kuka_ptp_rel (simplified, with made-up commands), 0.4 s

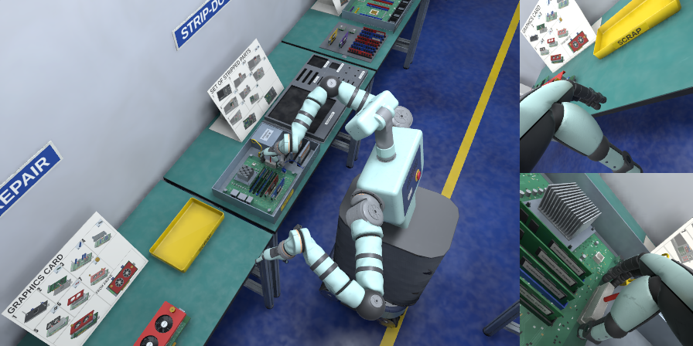R joints 121 31 -101 96 89 -81 125, 562 39 33, 0 0 -100, 100 -4 0, 60, tips 12 3 104, 18 76 105, 4 76 106. L joints -44 68 73 138 101 -97 78, 319 489 112, 0 0 -100, -87 -50 0, 81, tips 13 10 103, 18 -89 104, 3 -90 105. Torso joints 139. Base. Camera -15 1029 1511, 32 -50 -80, -88 -47 -6

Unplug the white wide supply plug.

R: GRIP(44.9)
R: SET_thumb({thumb_x -0.3, thumb_y 5.8, thumb_z 0.0})
R: SET_index({index_x 0.0, index_y -6.4, index_z 0.0})
R: SET_middle({middle_x 0.0, middle_y -6.0, middle_z 0.0})
